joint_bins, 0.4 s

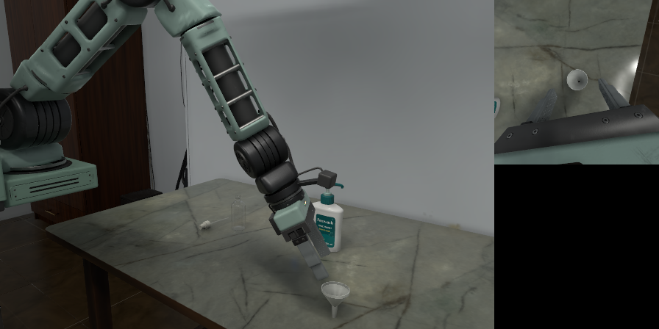R joints 73 46 12 110 -128 9 -57, 480 -647 109, 22 -45 -87, -90 -44 0, 79. Torso joints 694. Camera -96 -956 428, 75 63 -22, 64 -77 0

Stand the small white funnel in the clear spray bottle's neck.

128 129 128 127 128 128 128 184 128
